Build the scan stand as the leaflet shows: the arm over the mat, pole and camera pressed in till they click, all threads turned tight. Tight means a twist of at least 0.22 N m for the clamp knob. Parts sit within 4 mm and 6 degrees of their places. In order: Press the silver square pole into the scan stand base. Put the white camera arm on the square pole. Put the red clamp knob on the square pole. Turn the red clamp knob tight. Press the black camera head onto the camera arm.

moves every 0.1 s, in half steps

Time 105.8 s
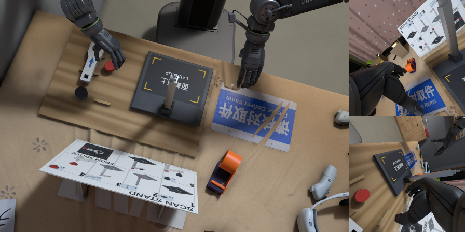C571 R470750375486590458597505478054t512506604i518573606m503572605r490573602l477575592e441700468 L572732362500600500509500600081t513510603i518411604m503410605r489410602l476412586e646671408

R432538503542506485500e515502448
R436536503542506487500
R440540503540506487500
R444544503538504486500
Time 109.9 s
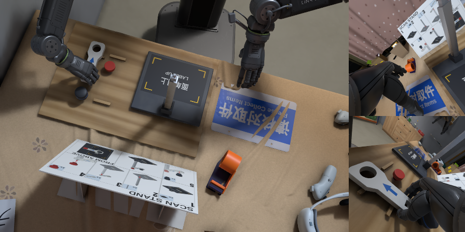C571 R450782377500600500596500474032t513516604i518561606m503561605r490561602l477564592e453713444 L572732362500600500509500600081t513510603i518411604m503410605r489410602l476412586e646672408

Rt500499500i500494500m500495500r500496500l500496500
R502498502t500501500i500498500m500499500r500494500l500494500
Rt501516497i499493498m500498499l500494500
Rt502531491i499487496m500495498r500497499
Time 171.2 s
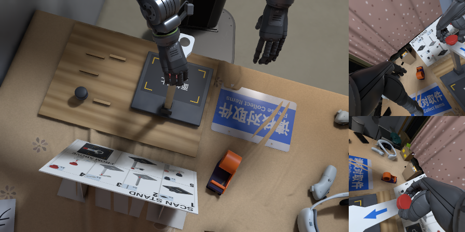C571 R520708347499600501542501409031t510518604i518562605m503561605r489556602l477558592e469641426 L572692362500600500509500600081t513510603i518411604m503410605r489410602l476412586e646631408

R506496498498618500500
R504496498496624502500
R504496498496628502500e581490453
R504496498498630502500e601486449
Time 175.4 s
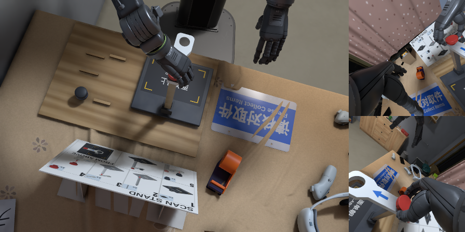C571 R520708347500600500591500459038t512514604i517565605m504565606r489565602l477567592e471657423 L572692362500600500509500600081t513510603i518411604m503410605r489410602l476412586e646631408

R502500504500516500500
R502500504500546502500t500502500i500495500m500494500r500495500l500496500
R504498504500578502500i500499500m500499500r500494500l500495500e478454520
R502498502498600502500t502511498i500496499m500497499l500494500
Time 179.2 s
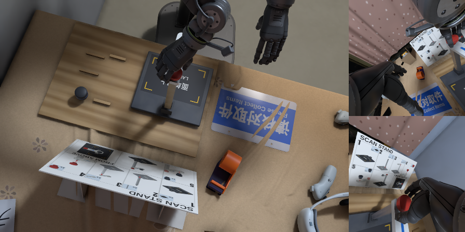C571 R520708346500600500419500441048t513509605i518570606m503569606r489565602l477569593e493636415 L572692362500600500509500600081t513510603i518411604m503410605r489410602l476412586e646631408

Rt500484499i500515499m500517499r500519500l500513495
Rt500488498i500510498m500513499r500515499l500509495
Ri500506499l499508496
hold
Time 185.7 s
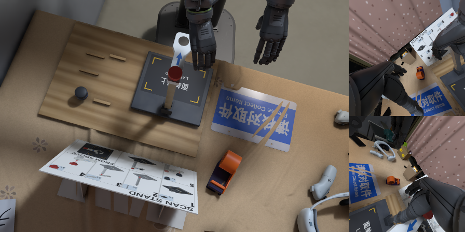C571 R538705360500600500530500405055t513504606i518571605m504573605r489572602l477578591e476633424 L572692362500600500509500600081t513510603i518411604m503410605r489410602l476412586e646631408

R458438467500464500500t500502498i500496500m500495500r500495500l500491502
R441454457500458500500t500501500i500499500m500499500r500497500
R433472455500456498500t500506500i500495500m500497500
R433498457500456498500t500502500i500499500m500498500l500499500
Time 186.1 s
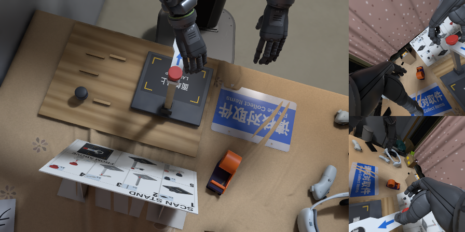C571 R528698352500600501553501415047t513508605i518567605m503569605r489569602l477571592e470634428 L572692362500600500509500600081t513510603i518411604m503410605r489410602l476412586e646631408

R441520461498458500500t500504500
R456544473498468500500t500508500i500497500m500498500
R474556484498480500500t500502500i500501500m499500500e502552486
R488548494m500501500e506532488
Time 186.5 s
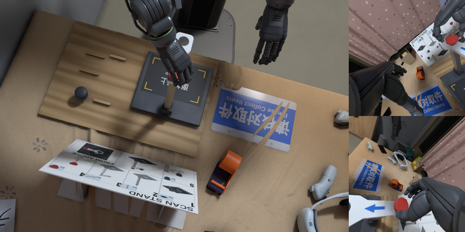C571 R521704347500600501567500426041t513513605i518566605m503567605r489569602l477570592e467645427 L572692362500600500509500600081t513510603i518411604m503410605r489410602l476412586e646631408

R496530500498492502500m500501500
R500512502498476500500
R502504504500454500500
R500500504500430500500
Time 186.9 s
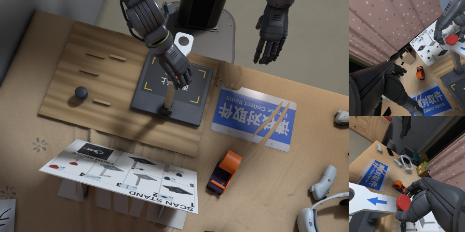C571 R520708347500600500580500440044t513511605i518568605m503568605r489569602l477570592e468650425 L572692362500600500509500600081t513510603i518411604m503410605r489410602l476412586e646631408

R500500502500414500500
R500500502500404500500e569538455
R502500504500406500500
R504496504500434498500
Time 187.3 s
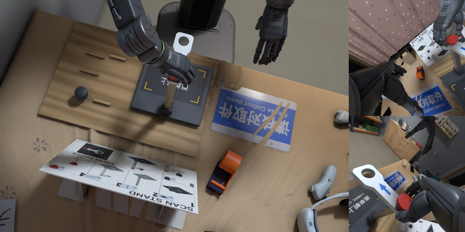C571 R520708347500600500600500493044t513511605i518568605m503568605r489569602l477570592e478658419 L572692362500600500509500600081t513510603i518411604m503410605r489410602l476412586e646631408

R504496506500466500500
hold
R500498504
hold
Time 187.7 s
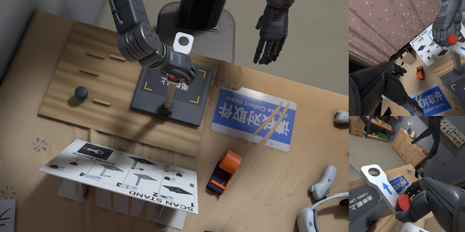C571 R520708347500600500600500501044t513511605i518568605m503568605r489569602l477570592e482658416 L572692362500600500509500600081t513510603i518411604m503410605r489410602l476412586e646631408

hold
Rt500503500i500497500m500497500r500497500l500498500
Rt500505500i500495500m500495500r500495500l500496500
Ri500495500m500495500r500495500l500496500
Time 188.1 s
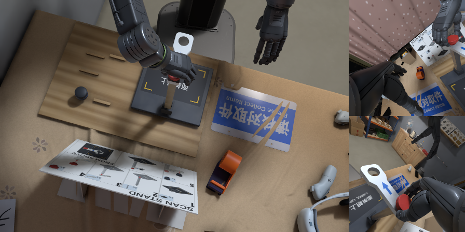C571 R520708347500600500600500501038t513514605i518564605m503565605r489565602l477567592e483659416 L572692362500600500509500600081t513510603i518411604m503410605r489410602l476412586e646631408

Rt500504500i500495500m500495500r500495500l500496500
R500498504t500499500i500495500m500495500r500495500l500496500
Ri500497500m500495500r500495500l500496500
Rt500506499i500497499m500499499r500495500l500494500
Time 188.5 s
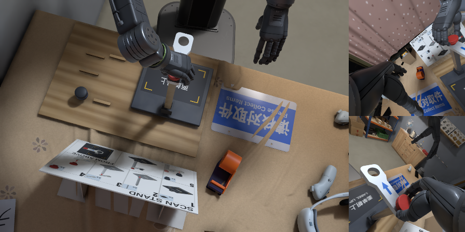C571 R520708347500600500600500501035t513513605i518561606m503560606r489559602l477562592e483658416 L572692362500600500509500600081t513510603i518411604m503410605r489410602l476412586e646631408

Rt501521495i500490497m500496498r500496500l500495500
Rt502528492i499486496m500494497
Rm500492498
Rt502526492i499484496m501491498r500499500l500498500
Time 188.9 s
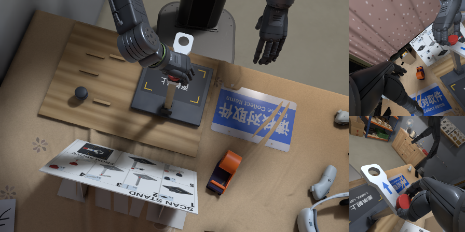C571 R520708347500600500600500501031t513517604i517561605m503561605r489556602l477558592e483659416 L572692362500600500509500600081t513510603i518411604m503410605r489410602l476412586e646631408

R502498504500504500500
R502498504500510500500t502527492i500483496
R502498504500522500500t502528491m500490497
R502498504498532500500
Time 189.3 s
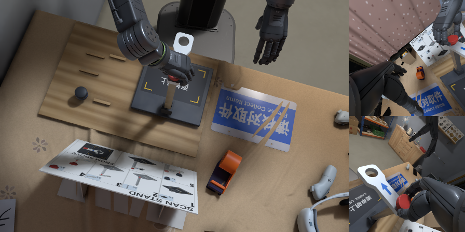C571 R520708347500600500600500493030t512517604i519560605m503560605r489555602l477556592e481658417 L572692362500600500509500600081t513510603i518411604m503410605r489410602l476412586e646631408

R502498504498546500500t503529490i498483495
R502498504500558500500t504530490m501490497e456480527 Le496502498
R502498504500564500500t505531489i499482495
R502498504500566500500t505532488i499481494
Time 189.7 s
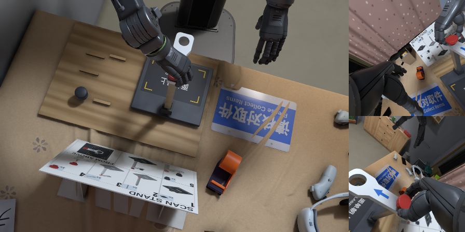C571 R520708347499600500593501463030t512517604i518560605m503560605r489555602l477556592e472655422 L572692362500600500509500600081t513510603i518411604m503410605r489410602l476412586e646631408

R504498502500566500500t505535486i499480493m501489496
R504498502500568498500e484456518
R504498502498568498500t506534486i499480494
R504498502498568500500
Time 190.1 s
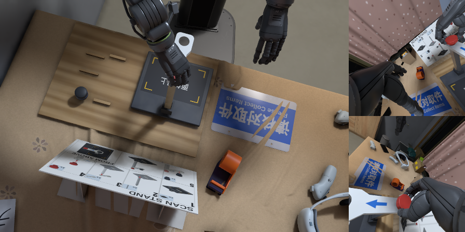C571 R520708347500600500570500428030t512518604i518560605m503560605r489555602l477556592e468647426 L572692362500600500509500600081t513510603i518411604m503410605r489410602l476412586e646631408

R504498502500566500500
R504498502500566500500e516464496
R504498502500568500500e514486492
R504498500500568500500
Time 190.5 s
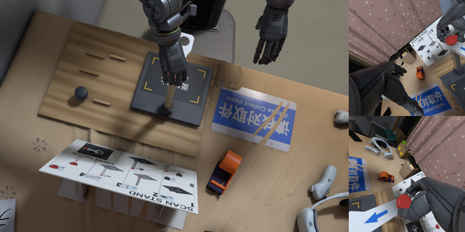C571 R520708347500600500530500405030t512518604i518561605m503561605r489555602l477556592e470640426 L572692362500600500509500600081t513510603i518411604m503410605r489410602l476412586e646631408

R504498500500568500500
R504498500500568502500
R504498498500568502500
R504498498500568502500
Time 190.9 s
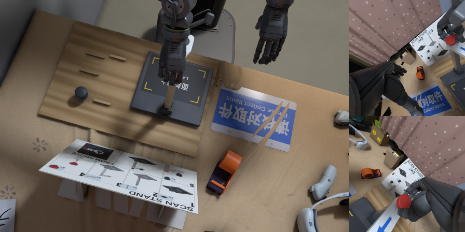C571 R520708347500600500494500400030t512518604i518561605m503561605r489555602l477556592e474638424 L572692362500600500509500600081t513510603i518411604m503410605r489410602l476412586e646631408

R504498498500568502500
R502498498500570502500e552494473
R502498498500570502500
R502496498500570502500e562492473
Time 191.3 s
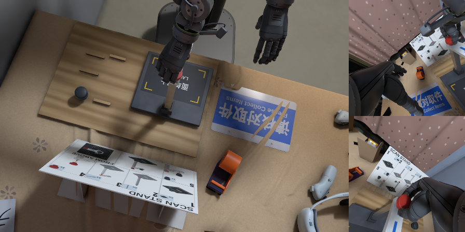C571 R520708347500600500448500414030t511518604i518560605m503561605r489555602l477556592e482637419 L572692362500600500509500600081t513510603i518411604m503410605r489410602l476412586e646631408

R502496498500568500500
R502498500500568500500e566496475
R502498500500568502500t508534486e576490477
R502496500502568502500
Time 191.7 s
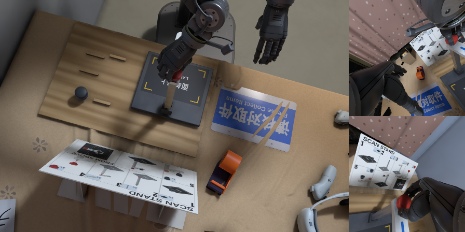C571 R520708346500600500421500439030t511518604i518560605m503561605r489555602l477556592e493636415 L572692362500600500509500600081t513510603i518411604m503410605r489410602l476412586e646631408

R500498500502568502500e580502479
R500498500502566500500e582498485
R502496500500546500500
hold
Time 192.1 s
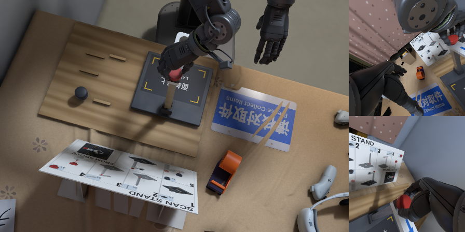C571 R520708346500600500403500474030t511518604i518561605m503561605r489555602l477556592e505635413 L573692362500600500509500600081t513510603i518411604m503410605r489410602l476412586e646631408

hold
hold
hold
R500498502500500500500
hold
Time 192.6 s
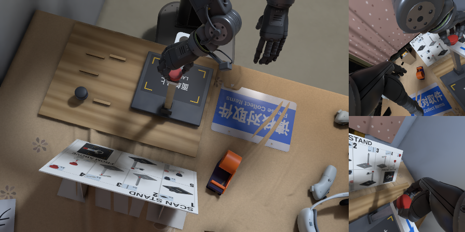C571 R520708346500600500403500475030t511518604i518561605m503561605r489555602l477556592e506635413 L572692362500600500509500600081t513510603i518411604m503410605r489410602l476412586e646631408

Rt509534486i499479493m500488496
hold
Rt508530490i499482495m501490497
R500498502502492500500t503513497i500492498m501496499
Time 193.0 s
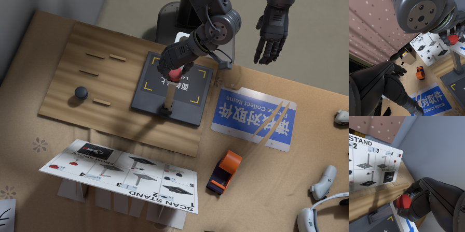C571 R520708346500600499403500475030t513518604i517561605m502560605r489555602l477556592e506635413 L572692362500600500509500600081t513510603i518411604m503410605r489410602l476412586e646631408

R502498502502480500500t499500500i501500500m501501500
R502498502502448500500t499499500i500501500m500502500r500501500l500501500
R500498502502416500500t499499500i500502500m500502500r500503500l500503500e430482521
R500500504502392498500t499499499i500502500m500502500r500504500l500504500e400498527
